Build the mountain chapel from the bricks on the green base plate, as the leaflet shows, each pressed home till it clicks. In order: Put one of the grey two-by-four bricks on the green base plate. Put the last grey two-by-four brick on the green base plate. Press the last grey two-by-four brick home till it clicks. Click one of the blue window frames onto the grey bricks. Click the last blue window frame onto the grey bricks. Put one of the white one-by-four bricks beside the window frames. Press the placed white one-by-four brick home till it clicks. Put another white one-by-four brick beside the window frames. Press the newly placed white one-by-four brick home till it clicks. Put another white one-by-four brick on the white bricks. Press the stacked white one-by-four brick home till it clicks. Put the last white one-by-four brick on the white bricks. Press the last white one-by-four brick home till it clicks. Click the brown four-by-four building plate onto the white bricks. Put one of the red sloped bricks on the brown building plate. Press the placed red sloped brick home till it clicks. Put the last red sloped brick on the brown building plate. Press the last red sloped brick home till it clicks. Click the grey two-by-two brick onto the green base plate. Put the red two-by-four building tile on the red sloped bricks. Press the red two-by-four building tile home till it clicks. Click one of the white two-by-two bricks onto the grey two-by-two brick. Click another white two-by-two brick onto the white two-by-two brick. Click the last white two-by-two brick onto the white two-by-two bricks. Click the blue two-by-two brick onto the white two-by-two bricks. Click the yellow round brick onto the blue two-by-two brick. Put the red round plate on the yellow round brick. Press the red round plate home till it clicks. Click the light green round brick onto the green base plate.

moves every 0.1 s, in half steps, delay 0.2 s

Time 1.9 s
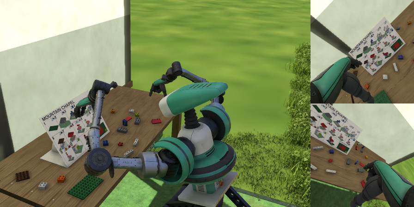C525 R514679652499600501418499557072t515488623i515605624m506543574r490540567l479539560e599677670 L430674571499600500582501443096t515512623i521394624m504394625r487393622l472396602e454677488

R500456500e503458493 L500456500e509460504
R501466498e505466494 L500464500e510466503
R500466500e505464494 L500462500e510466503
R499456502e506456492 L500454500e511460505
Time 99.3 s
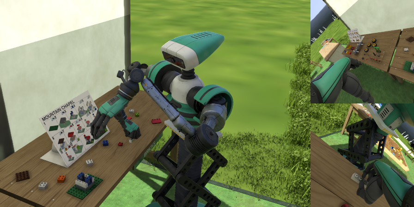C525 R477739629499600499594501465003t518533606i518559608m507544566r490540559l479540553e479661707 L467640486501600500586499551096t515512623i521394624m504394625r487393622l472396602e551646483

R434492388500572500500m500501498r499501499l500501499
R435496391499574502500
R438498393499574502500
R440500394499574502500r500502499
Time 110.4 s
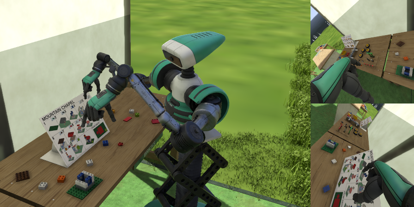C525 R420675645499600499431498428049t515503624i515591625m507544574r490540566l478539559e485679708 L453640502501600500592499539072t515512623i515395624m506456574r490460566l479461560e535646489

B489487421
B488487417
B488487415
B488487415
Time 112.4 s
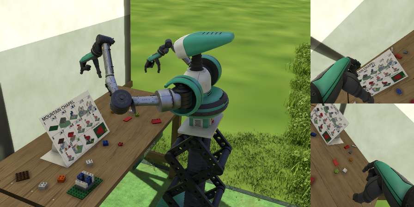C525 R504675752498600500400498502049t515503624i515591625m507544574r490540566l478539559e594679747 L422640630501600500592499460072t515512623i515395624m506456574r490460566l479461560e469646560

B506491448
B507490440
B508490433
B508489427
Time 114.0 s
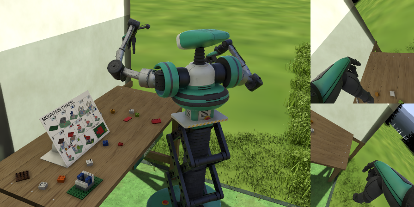C525 R610675784499600501429498570049t515503624i515591625m507544574r490540566l478539559e674679716 L467640752500600499539499408072t515512623i515395624m506456574r490460566l479461560e454646672

B504494462
B504496472
B502497483
hold
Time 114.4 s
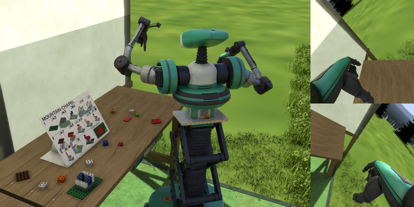C525 R633675780499600501440498580049t515503624i515591625m507544574r490540566l478539559e685679704 L487640770500600499524499403072t515512623i515395624m506456574r490460566l479461560e461646692

hold
hold
hold
hold
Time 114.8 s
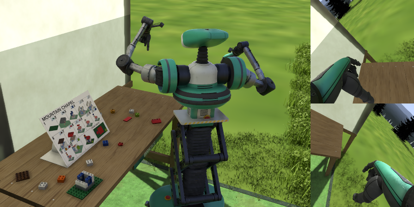C525 R639675778499600501443498582049t515503624i515591625m507544574r490540566l478539559e687679702 L492640774500600499520499402072t515512623i515395624m506456574r490460566l479461560e463646696

hold
hold
hold
Le508512511
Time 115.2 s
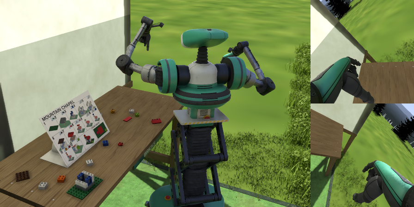C525 R639675778499600501443498582049t515503624i515591625m507544574r490540566l478539559e687679702 L492640774500600499520499402072t515512623i515395624m506456574r490460566l479461560e462646696

Le516524519
Le522532524
hold
Le509512509
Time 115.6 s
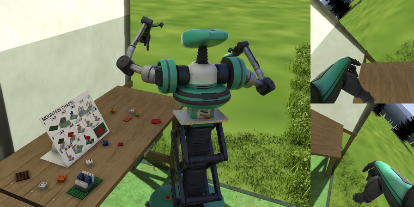C525 R639675778499600501443498582049t515503624i515591625m507544574r490540566l478539559e687679702 L492640774500600499520499402072t515512623i515395624m506456574r490460566l479461560e464649698

hold
hold
hold
hold
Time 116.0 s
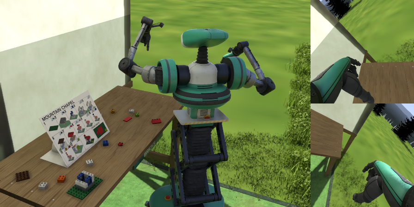C525 R639675778499600501443498582049t515503624i515591625m507544574r490540566l478539559e687679702 L492640774500600499520499402072t515512623i515395624m506456574r490460566l479461560e466652700

hold
L477500489500496500500t500499500i500504501e481490480
L451508477500490500500t500494502i500512502e460484454
L426534465500480500500t500488501i500517497e444498427
L412560456500472500500t500486501i500514495e444520413
L403578453500464500500t500489498i500511488
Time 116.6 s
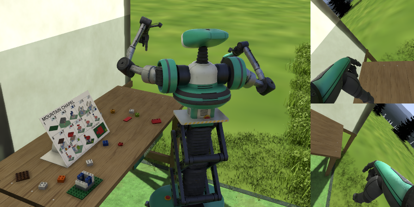C525 R639675778499600501443498582049t515503624i515591625m507544574r490540566l478539559e687679702 L488641772500600499523499403068t515511623i515400625m506456574r490460566l479461560e462650696

L401584452500460500500t500491493i501511486
L401586452500456500500t500489486i501511489
L401586452500452500500t500490484i501510494
L401584452500450500500t501489488i501509498
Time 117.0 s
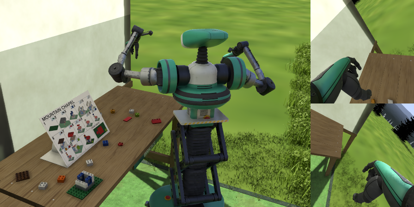C525 R639675778499600501443498582049t515503624i515591625m507544574r490540566l478539559e687679702 L469655763500600499545499411042t515494622i515420613m506456574r490460566l479461560e452655677

L401586452498448499500t501489495i501505500
L401586452498448499500t501490498i500504500
L400586454500446500500t500497500i500502500
L400584454499446502500
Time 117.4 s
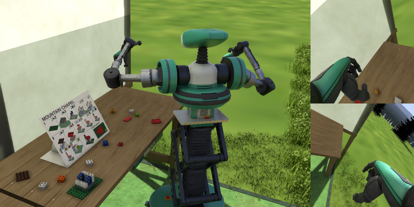C525 R639675778499600501443498582049t515503624i515591625m507544574r490540566l478539559e687679702 L451671755500600500570500429024t516482607i517430608m506456574r490460566l479461560e447656659

L399584452499444502500t501500500i500501500
L401584452499444502500t501497500
L401586452500446500500t500499499i500502499
L400586454500448500500t500493498i501508497m500500498r500499498l500499498
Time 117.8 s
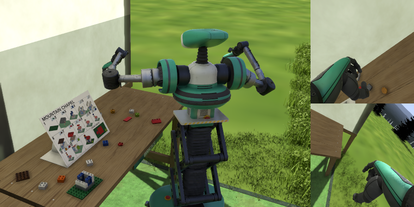C525 R639675778499600501443498582049t515503624i515591625m507544574r490540566l478539559e687679702 L427691744500600499594499465017t517477607i517433608m506456574r490460566l479461560e446654650

L400586454499448502500t500499499i500502499m500500501r500499500l500499500
L401586452499450502500t501494498i501505498m500500499r500499499l500499498
L403588453499454502500t500501501i499496502m500500501r500500501l500500501
L405592457500456500500
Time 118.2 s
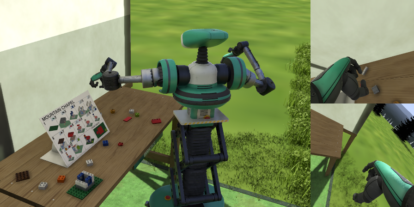C525 R639675778499600501443498582049t515503624i515591625m507544574r490540566l478539559e687679702 L409706735501600499600499497010t517472605i518437606m506456573r490460565l478461559e447657650

L411594459500460500500m500500501
L425596466501466503500
L441592474501472503500
L467578486499482502500
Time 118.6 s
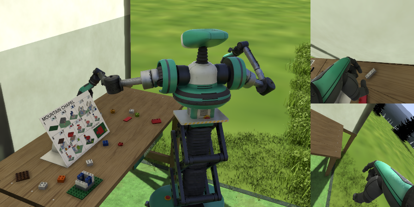C525 R639675778499600502443498582049t515503624i515591625m507544574r490540566l478539559e687679702 L387727724501600499594499533012t517472606i517434608m506457574r490460566l478461560e449666657

L487556496499492502500
L499532502
hold
hold
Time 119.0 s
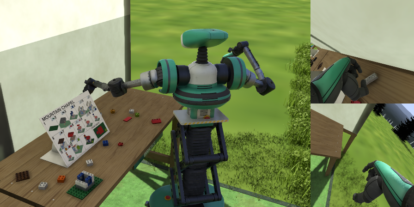C525 R639675778499600501443498582049t515503624i515591625m507544574r490540566l478539559e687679702 L379743720500600499589500546012t517472606i517434608m506457574r490460566l478461560e453674667

hold
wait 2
L499498502
hold
hold
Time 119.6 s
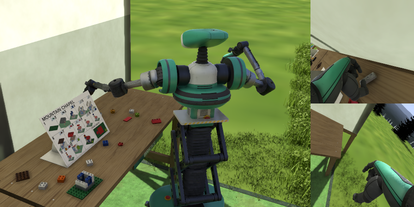C525 R639675778499600501443498582049t515503624i515591625m507544574r490540566l478539559e687679702 L379745720500600499589501546012t517472606i517434608m506457574r490460566l478461560e454674668

hold
L503512499501498498500
L503524499
L503530499
L501528498
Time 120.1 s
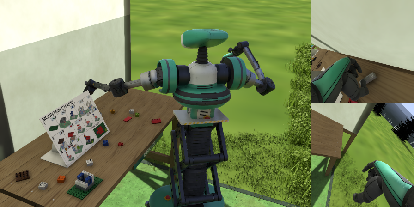C525 R639675778499600501443498582049t515503624i515591625m507544574r490540566l478539559e687679702 L379745721500600499589500546012t517472606i517434608m506457574r490460566l478461560e454675669

L501522498
L500516500t500497500i500503500
L500510500t500495500i500505500
Li501505500
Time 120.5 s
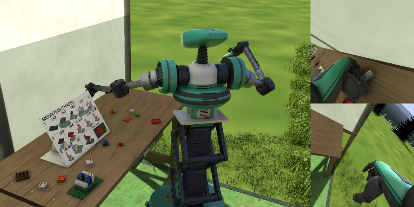C525 R639675778499600501443498582049t515503624i515591625m507544574r490540566l478539559e687679702 L379751720501600499588500547012t517472606i517434608m506457574r490460566l478461560e456677671

L500502500i501505500
Li501505500
Li500505500
Lt500500499i500502498l501500499
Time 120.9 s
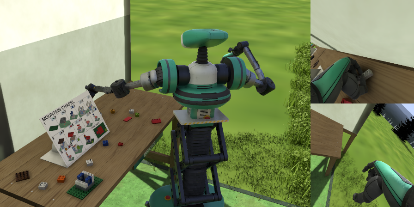C525 R639675778499600501443498582049t515503624i515591625m507544574r490540566l478539559e687679702 L379752720500600499588500547005t517468606i518439608m506457574r490460566l478461560e456677672

Lt501497498i501504497m500500497r500500497l501500498
Lt501494497i501506496l501500497
Lm500500497
Lt500493497i501508496m500500497r500500497l501500497
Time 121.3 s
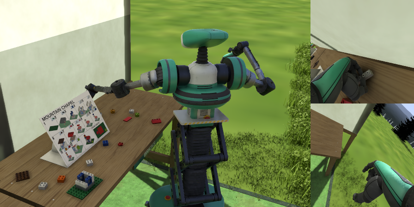C525 R639675778499600501443498582049t515503624i515591625m507544574r490540566l478539559e687679702 L379752720500600499588500547004t517468606i518441608m506457573r490460565l479461559e456677672

Lm500500497
Lm500500497r499500497l500500498
L501502498i502509496m500500497r499500497l500500498
L499502497
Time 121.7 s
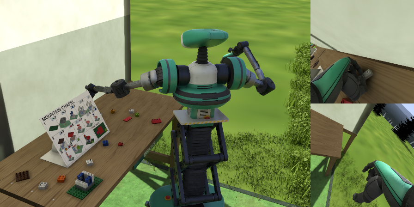C525 R639675778499600501443498582049t515503624i515591625m507544574r490540566l478539559e687679702 L379752721500600499588500547004t518467606i518441608m506456569r491460561l480461555e456677672

Lm500500497r500499497l500499498
hold
hold
L500476500m500499498r500499499l500499499
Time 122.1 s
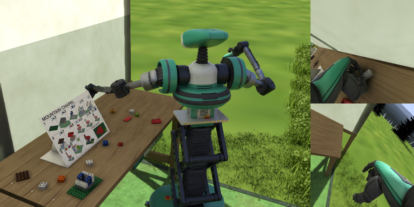C525 R639675778499600501443498582049t515503624i515591625m507544574r490540566l478539559e687679702 L379752720500600499588500547003t518467606i519441608m506456566r490460558l479460553e456677672

L500446500e479472470
L500412500
L501392498r500499499l500499499
L501376498
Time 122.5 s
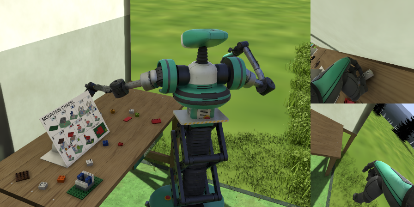C525 R639675778499600501443498582049t515503624i515591625m507544574r490540566l478539559e687679702 L379748720500600499588500547004t518467606i519441609m506456563r490459557l478459552e454675669

L500370500
L499366502
L500366500
L500366500
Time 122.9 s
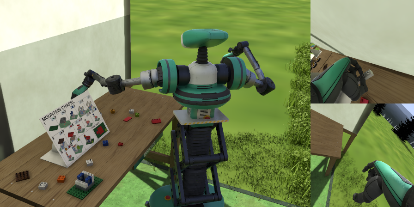C525 R639675778499600501443498582049t515503624i515591625m507544574r490540566l478539559e687679702 L379724720500600499588500547004t518467606i519441609m506455563r490458556l478458551e449666662

L500370500
L500378500
L500390500
L500414500e501474521
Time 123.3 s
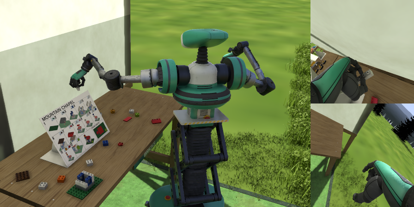C525 R639675778499600501443498582049t515503624i515591625m507544574r490540566l478539559e687679702 L379700721500600499588500547004t518467606i519441609m506455563r490458556l478458551e448659661

L500438500e501478516
L500468500
L500490500
hold
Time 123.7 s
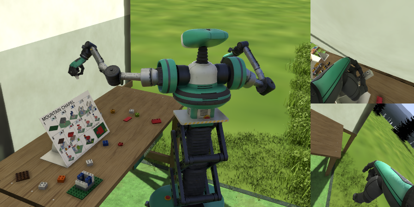C525 R639675778499600501443498582049t515503624i515591625m507544574r490540566l478539559e687679702 L379679721501600499588500547004t518467606i519441609m506455563r490458556l478458551e448653665

hold
B499501501
B495504508
B486510521
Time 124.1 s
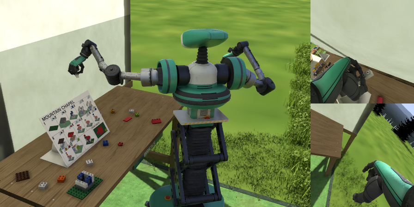C525 R639675778499600501443498582049t515503624i515591625m507544574r490540566l478539559e687679702 L379677721501600499588500547004t518467606i519441609m506455563r490458556l478458551e448653666

B475516536
B466522549
B460525557
B458526559
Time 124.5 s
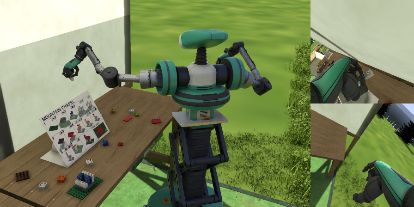C525 R627676776499600501438499578049t515503624i515591625m507544574r490540566l478539559e682679702 L372677700500600499585500553004t518467606i519441609m506455563r490458556l478458551e445653653

B460525556
B466521549
B475516538
B485510524
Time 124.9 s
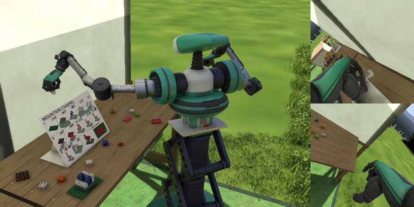C525 R602674763499600501427498568049t515503624i515591625m507544574r490540566l478539559e666679700 L360677652501600500576499565004t518467606i519441609m506455563r490458556l478458551e440653613

B494506511
B497508511
B494516522
B489527536
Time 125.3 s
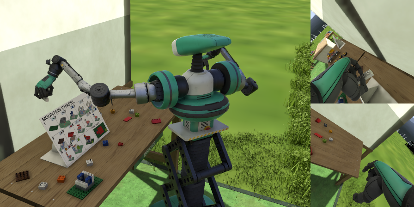C525 R590674757499600501422498562049t515503624i515591625m507544574r490540566l478539559e658679699 L358677626501600500571499571004t518467606i519441609m506455563r490458556l478458551e440653594

B484535546
B482540553
B481542556
B482541555
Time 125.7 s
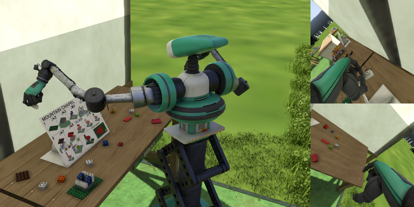C525 R572675752498600500417498555049t515503624i515591625m507544574r490540566l478539559e645679699 L352676602500600499564500577004t518467606i519441609m506455563r490458556l478458551e437653576

B484536550
B487530542
B490522530
B495512516
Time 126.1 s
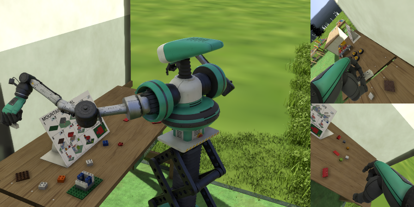C525 R540675736499600501409499542049t515503624i515591625m507544574r490540566l478539559e621679695 L346677553501600500552500586004t518467606i519441609m506455563r490458556l478458551e434653541

hold
L504494511497500501500
hold
L500498500
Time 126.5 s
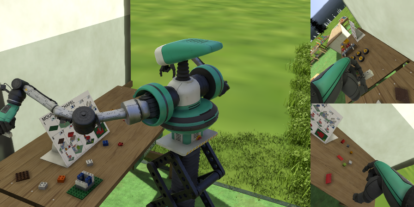C525 R529674728499600501407498536049t515503624i515591625m507544574r490540566l478539559e612679693 L346677535501600500547499588004t518467606i519441609m506455563r490458556l478458551e435653529

hold
hold
hold
hold
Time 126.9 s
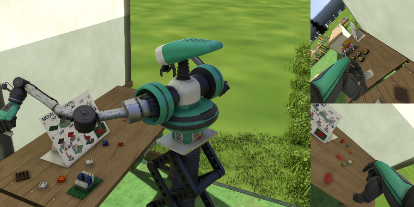C525 R530675729498600501407498536049t515503624i515591625m507544574r490540566l478539559e612679693 L347677536501600499547500588004t518467606i519441609m506455563r490458556l478458551e435653529

hold
hold
hold
Le499512506
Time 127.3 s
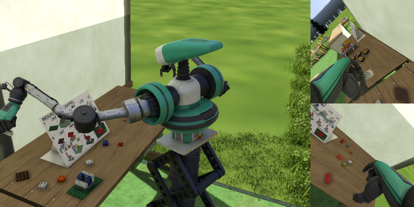C525 R530675729498600501407498536049t515503624i515591625m507544574r490540566l478539559e612679693 L347676536501600499547500588004t518467606i519441609m506455563r490458556l478458551e435653529

L500498500e498522514
Le495526520
Le496528522
Le495528524
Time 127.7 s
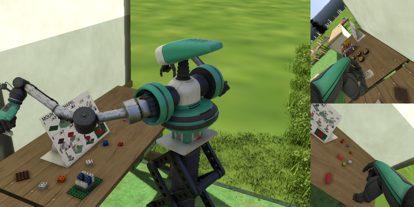C525 R530675729498600501407498536049t515503624i515591625m507544574r490540566l478539559e612679693 L347676536501600500547500588004t518467606i519441609m506455563r490458556l478458551e435655531

Le496528527
Le497526530
Le497526534
L501498498e496524536
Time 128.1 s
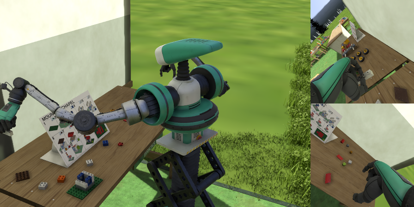C525 R530675729498600501407498536049t515503624i515591625m507544574r490540566l478539559e612679693 L347677536501600500547500588004t518467606i519441609m506455563r490458556l478458551e434661535

L501500498e499520530
Le498510517
hold
hold
